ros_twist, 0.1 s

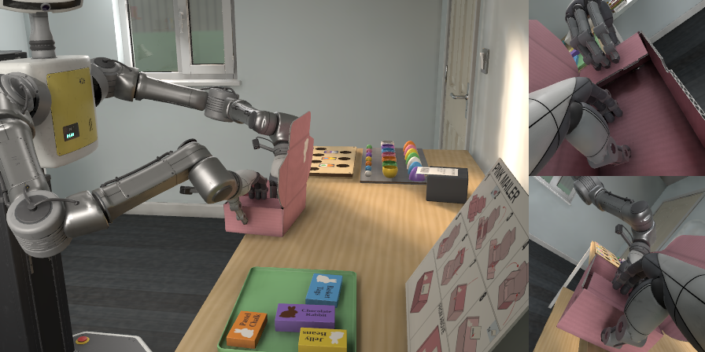R 630 -113 907, 11 49 -87, 19 84 50, 65, tips 12 11 134, 25 91 135, 6 92 135, -11 91 132. L 686 5 858, 1 0 -100, -9 100 0, 47, tips 14 -20 134, 25 -83 135, 6 -83 135, -11 -83 132. Base. Camera 924 -1342 1347, -19 94 -28, 98 19 -3

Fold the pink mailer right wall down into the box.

right_twist: {linear: {x: 0.007, y: 0.013, z: -0.015}, angular: {x: -0.36, y: 0.14, z: 0.00}}
right_gripper: {position: 0.058}
right_thumb: {thumb_x: 0.010, thumb_y: 0.030, thumb_z: 0.000}
right_index: {index_x: 0.000, index_y: -0.032, index_z: 0.000}
right_middle: {middle_x: 0.000, middle_y: 0.000, middle_z: 0.000}
right_ring: {ring_x: 0.000, ring_y: -0.030, ring_z: 0.000}
left_twist: {linear: {x: 0.000, y: 0.000, z: 0.000}, angular: {x: 0.00, y: 0.00, z: 0.00}}
left_gripper: {position: 0.032}
left_thumb: {thumb_x: 0.000, thumb_y: -0.011, thumb_z: 0.002}
left_index: {index_x: 0.000, index_y: 0.030, index_z: 0.000}
left_middle: {middle_x: 0.000, middle_y: 0.040, middle_z: 0.000}
left_ring: {ring_x: 0.000, ring_y: 0.030, ring_z: 0.000}
cmd_vel: {linear: {x: 0.000, y: 0.000}, angular: {z: 0.00}}
